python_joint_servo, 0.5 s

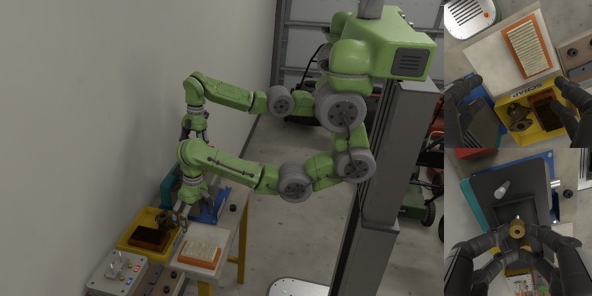R joints -19 6 77 26 140 132 -14, 555 -2 1094, 3 15 -99, -97 23 0, 12, tips 19 -15 146, 18 14 146, -18 6 143, -18 -5 143. L joints 8 -22 69 64 127 141 0, 467 248 1001, 3 -2 -100, 46 89 0, 95, tips 19 56 147, 18 -55 147, -18 -55 147, -18 55 147. Torso joints 839. Base. Camera 156 1040 1771, 23 -83 -51, -96 -27 0
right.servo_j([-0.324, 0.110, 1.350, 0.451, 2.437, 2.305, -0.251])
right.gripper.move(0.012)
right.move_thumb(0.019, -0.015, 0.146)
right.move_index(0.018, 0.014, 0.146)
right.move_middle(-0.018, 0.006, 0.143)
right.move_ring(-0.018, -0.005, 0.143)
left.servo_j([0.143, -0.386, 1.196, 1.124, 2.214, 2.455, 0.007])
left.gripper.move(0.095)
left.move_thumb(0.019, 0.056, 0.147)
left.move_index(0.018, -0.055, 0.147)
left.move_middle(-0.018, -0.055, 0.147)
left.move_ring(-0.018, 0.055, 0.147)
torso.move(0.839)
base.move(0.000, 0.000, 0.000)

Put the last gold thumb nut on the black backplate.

right.servo_j([-0.322, 0.106, 1.350, 0.457, 2.440, 2.301, -0.252])
right.gripper.move(0.000)
right.move_thumb(0.019, 0.003, 0.138)
right.move_index(0.018, -0.011, 0.134)
right.move_middle(-0.018, -0.010, 0.134)
right.move_ring(-0.018, 0.012, 0.134)
left.servo_j([0.241, -0.357, 0.939, 1.243, 2.300, 2.299, 0.472])
left.move_middle(-0.018, -0.056, 0.147)
